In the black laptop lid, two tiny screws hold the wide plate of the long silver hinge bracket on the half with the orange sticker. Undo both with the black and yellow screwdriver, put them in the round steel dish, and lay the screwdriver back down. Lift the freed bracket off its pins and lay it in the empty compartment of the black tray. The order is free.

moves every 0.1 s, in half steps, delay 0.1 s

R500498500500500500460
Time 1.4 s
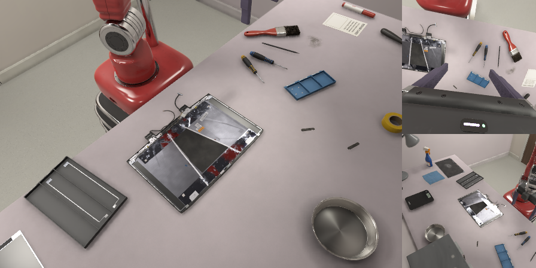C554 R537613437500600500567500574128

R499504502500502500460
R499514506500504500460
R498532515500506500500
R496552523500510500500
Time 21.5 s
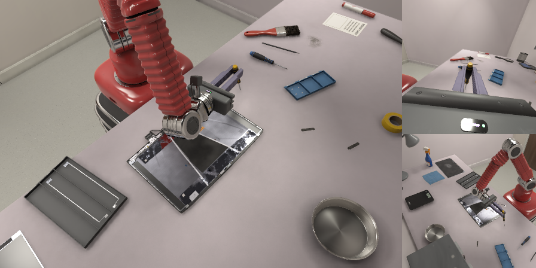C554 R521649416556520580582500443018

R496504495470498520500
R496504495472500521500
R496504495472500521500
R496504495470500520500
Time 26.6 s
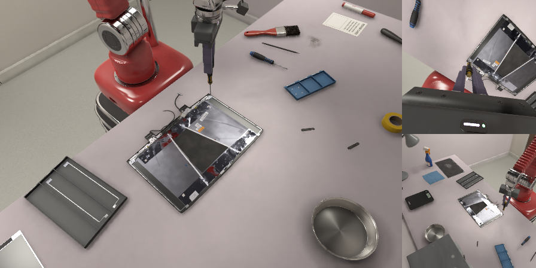C554 R499648417497600501474500403017

R500506500
R500504500
hold
hold
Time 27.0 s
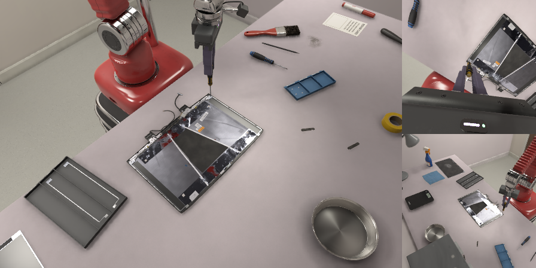C554 R499648417497600501474500403017

hold
hold
hold
hold
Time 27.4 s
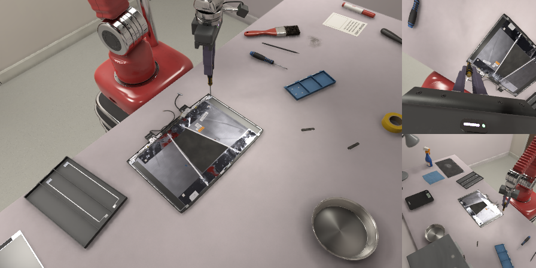C554 R499648417497600501474500403017

hold
hold
hold
R498500499
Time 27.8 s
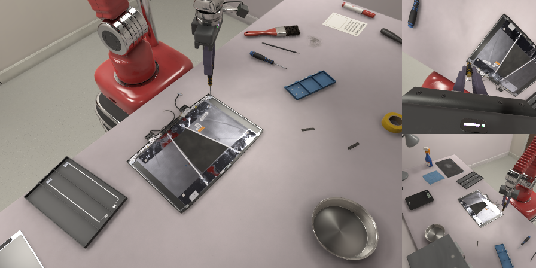C554 R499648417497600501474500403017

R498504499
R498506499500494500500
R500508500500458500500
R500508500500420500500
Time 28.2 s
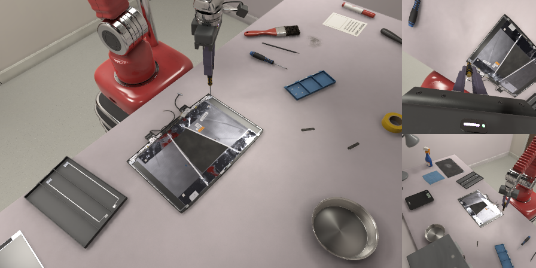C554 R499648416497600500494500400017

R500508500500404500500
R499508497500402500500
R501508498501404498500
R501508498501404498500
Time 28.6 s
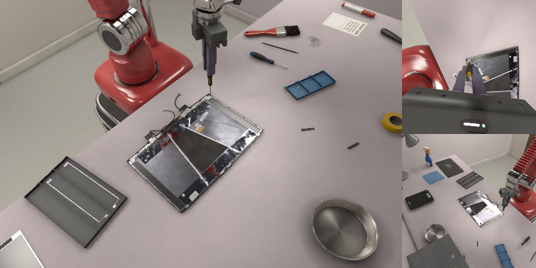C554 R499648416497600499554500416017

R500508500498404499500
R502508501498404499500
R503508499500404500500
R503508499501404498500
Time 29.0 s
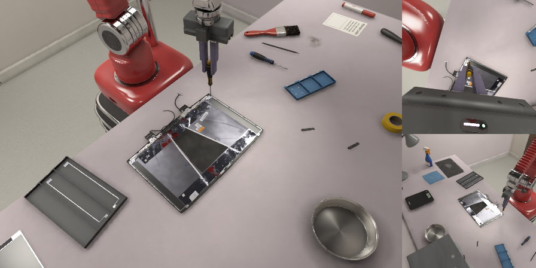C554 R500648416499600497596500472017

R502508501501406498500
R502508501501408498500
R502508501501408498500
R502508501501408498500
